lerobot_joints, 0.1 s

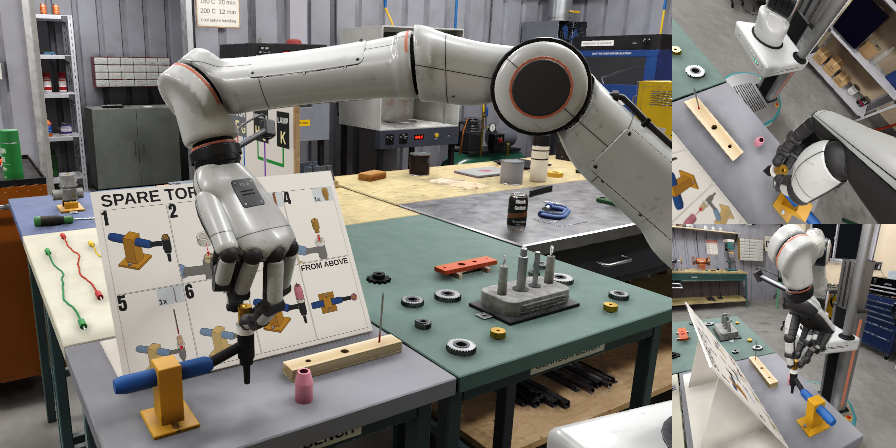R joints -55 42 55 -34 127 165, 403 513 140, 24 12 -96, -87 -42 -26, 12, tips 16 47 176, 33 77 177, 9 85 179, -14 61 79, -31 59 72. Torso joints 462. Base. Camera -367 675 459, 91 -34 -25, -35 -94 1
{"j1.pos": -55.1, "j2.pos": 41.9, "j3.pos": 55.2, "j4.pos": -34.3, "j5.pos": 127.0, "j6.pos": 164.5, "grip.pos": 9, "thumb_x.pos": 16.4, "thumb_y.pos": 47.2, "thumb_z.pos": 176.3, "index_x.pos": 33.3, "index_y.pos": 77.2, "index_z.pos": 176.8, "middle_x.pos": 8.6, "middle_y.pos": 84.6, "middle_z.pos": 178.6, "ring_x.pos": -14.4, "ring_y.pos": 60.9, "ring_z.pos": 79.3, "little_x.pos": -31.1, "little_y.pos": 59.1, "little_z.pos": 72.1, "t1.pos": 462.4, "forward.pos": 0.0, "left.pos": 0.0, "turn_left.pos": 0.0}

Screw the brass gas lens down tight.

{"j1.pos": -54.9, "j2.pos": 41.8, "j3.pos": 54.4, "j4.pos": -34.3, "j5.pos": 128.2, "j6.pos": 164.1, "grip.pos": 12, "thumb_x.pos": 15.4, "thumb_y.pos": 45.2, "thumb_z.pos": 175.3, "index_x.pos": 33.3, "index_y.pos": 80.3, "index_z.pos": 176.8, "middle_x.pos": 8.6, "middle_y.pos": 87.5, "middle_z.pos": 177.6, "ring_x.pos": -14.9, "ring_y.pos": 60.7, "ring_z.pos": 79.3, "little_x.pos": -30.4, "little_y.pos": 59.1, "little_z.pos": 72.2, "t1.pos": 462.4, "forward.pos": 0.0, "left.pos": 0.0, "turn_left.pos": 0.0}
